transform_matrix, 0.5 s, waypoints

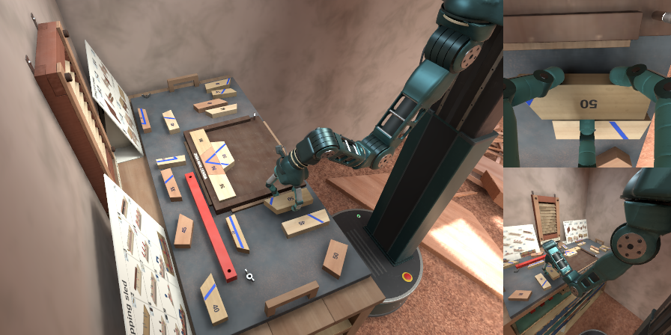R 528 1 73, 0 0 -100, -84 54 0, 60, tips 0 -36 151, 31 18 151, -38 22 152. Base. Camera 894 546 872, -28 -63 -72, -92 40 1
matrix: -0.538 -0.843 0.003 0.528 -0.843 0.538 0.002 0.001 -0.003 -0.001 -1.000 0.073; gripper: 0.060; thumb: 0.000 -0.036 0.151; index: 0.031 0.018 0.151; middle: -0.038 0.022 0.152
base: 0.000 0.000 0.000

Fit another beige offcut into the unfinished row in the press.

matrix: -0.961 -0.276 -0.001 0.590 -0.276 0.961 0.034 -0.067 -0.008 0.033 -0.999 0.106; gripper: 0.045; thumb: 0.000 -0.029 0.150; index: 0.022 0.012 0.149; middle: -0.022 0.012 0.148
